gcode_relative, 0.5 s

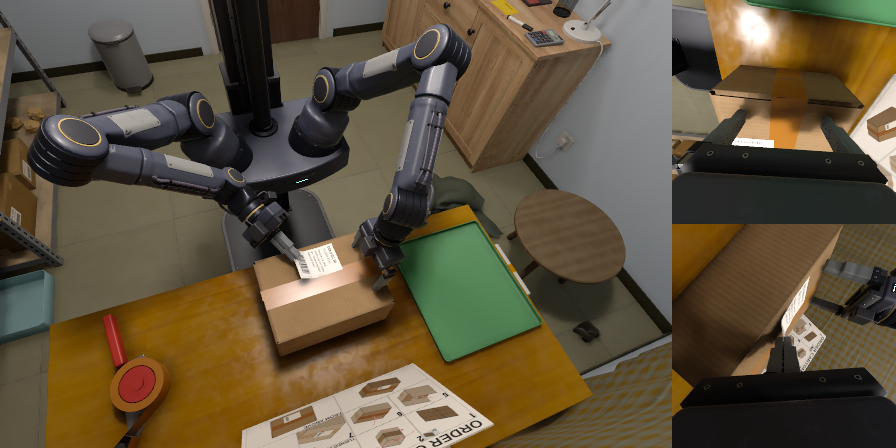R 445 -41 151, 80 47 -37, -2 63 78, 0. L 517 119 138, 1 -22 -97, 100 3 0, 110. Base. Camera 822 -126 918, -47 23 -85, 34 94 7

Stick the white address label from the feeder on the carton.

T1 G91 G1 X-4.3 Y-2.6 Z2.1 A-0.1 B0.1 C0.2 S14.1
